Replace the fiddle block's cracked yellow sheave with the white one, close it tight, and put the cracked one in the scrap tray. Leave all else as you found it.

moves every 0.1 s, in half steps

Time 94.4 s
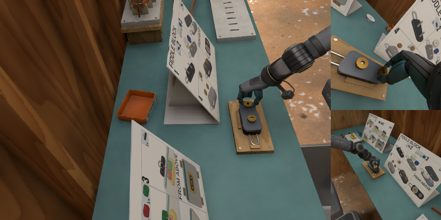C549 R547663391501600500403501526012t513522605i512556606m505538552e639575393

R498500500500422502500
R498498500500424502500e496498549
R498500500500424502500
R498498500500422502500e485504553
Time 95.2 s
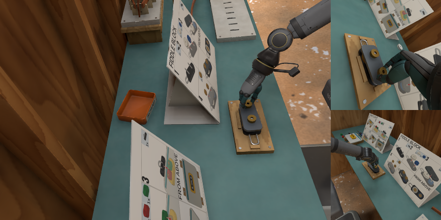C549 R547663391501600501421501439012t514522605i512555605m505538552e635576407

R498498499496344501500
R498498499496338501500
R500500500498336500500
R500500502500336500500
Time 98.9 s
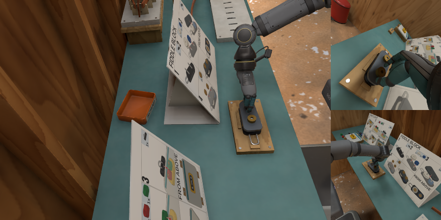C549 R547663390500600500484500401024t513514604i513565606m505536562e618588418

R498500507498662500500
R500500508500658500500
R502500508500640502500
R501498506500620502500
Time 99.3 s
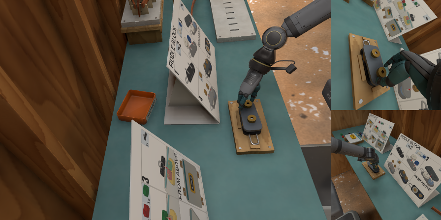C549 R547663391501600500417501444024t513514604i513565606m505536562e633578410

R501498504500602502500
R499498502500590502500
R498498500500582502500
R498496499500578502500e514496451
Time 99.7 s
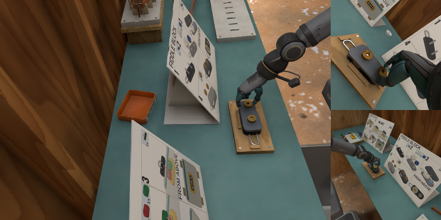C549 R547664392501600500400501490024t513514604i513565606m505536562e638575402

R498496499499576502500
R500496500500580502500
R499496502500598502500
R497496505502618501500
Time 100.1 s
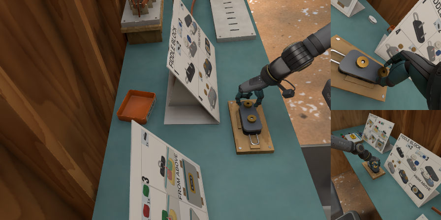C549 R547664391502600499406502535024t513514604i513565606m505536562e639575395

R497496503502638501500
R497496503504650501500
R500498500502658501500
R502500500502660500500
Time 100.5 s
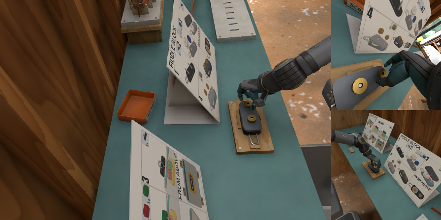C549 R546663392500600499459501591024t513514604i513565606m505536562e631580385

R505502497502660500500
R505502497501656498500
R505502495500620498500
R503502495499574496500
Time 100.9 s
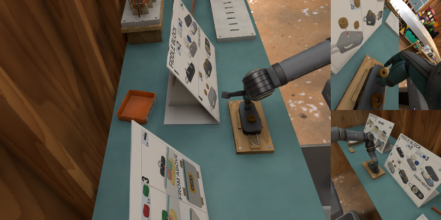C549 R547663391499600500534500594024t513514604i513565606m505536562e616592377

hold
hold
hold
hold
R500500502500508500500
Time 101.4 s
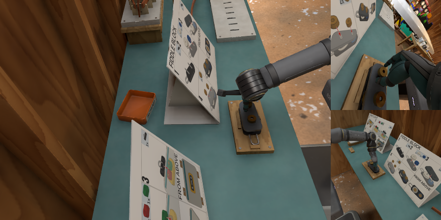C549 R547663391500600500542500591024t513514604i513565606m505536562e613595377

R500500502500516500500
R500500502500520500500
R500500502500520500500t500503500i500496500
Rt500505500i500494500
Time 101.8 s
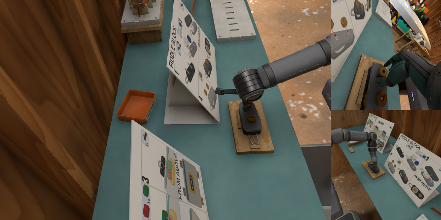C549 R547663391500600500549500587024t513514604i513565606m505536562e612596377

Ri500494500
Rt500504500i500494499
Rt500504500i500494499
Ri500494500
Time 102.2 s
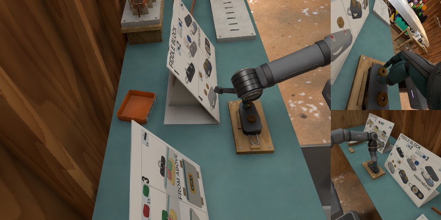C549 R547663391500600500553500585015t513519604i513558605m505536562e611597377

Rt500504500i500500501
Rt500504500i500501500
Rt500502500i501495499
Rt500506499i501489497m500500499
Rt501510497i502485496m500500497
Rt501511497i502485496
R498500500498492500500t501512497m500500497
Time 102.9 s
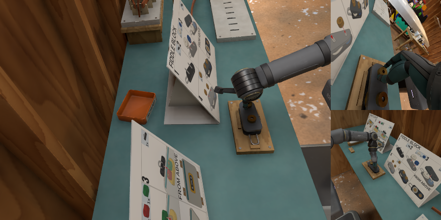C549 R547663391500600500553500585011t513522604i513556605m505536560e611597377

R498498500498452500500m500500497
R498498500500404500500
R498498500500364502500t501511497m500500497
R498498500500344502500
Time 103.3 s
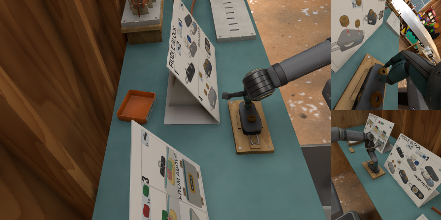C549 R547663391500600500518500598011t513522604i513556606m505536557e618590377

R498500500500336500500
R500500500500334500500m500500498
R500500498500334500500
R501500498500340500500
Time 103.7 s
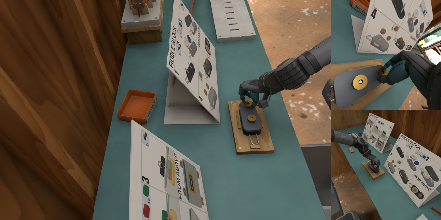C549 R547663392501600500435501576012t513521605i513554605m505536554e633578387

R500500498499364502500
R500498498499390502500t501514496m500501499
R500498500499412502500
R498498500500422502500e503498543
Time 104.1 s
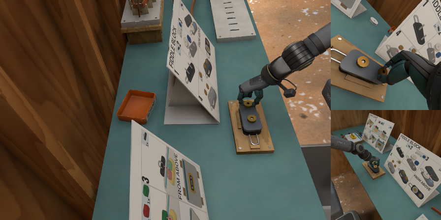C549 R547663391501600500402501519012t513522604i513555606m505537553e640575396

R499500502500424502500t501512497
R497500503500424502500
R496498501500420502500e484506550
R498498500499420502500
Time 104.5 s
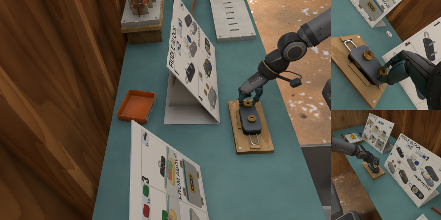C549 R547663391501600501402501479012t514522604i513555606m505537553e639575403

R498498499498408500500
R498498499498384500500
R498498499498360500500
R498498499496344501500
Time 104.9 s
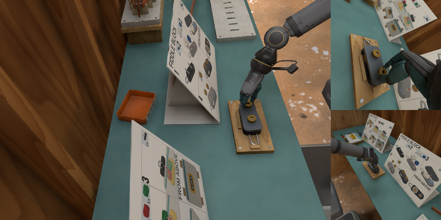C549 R547663391500600501429501430012t514521604i513555605m505537553e632578412

R498498500498336500500
R500500500498334500500
R500500502500334500500t498514497i501489497
R501502504502336500500
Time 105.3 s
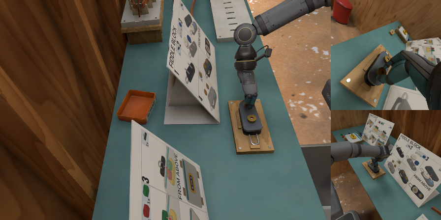C549 R547663391499600499509499400013t515520605i513554605m505537553e616590421

R499500504501358498500
R499498504501404498500
R499496502
R500492502
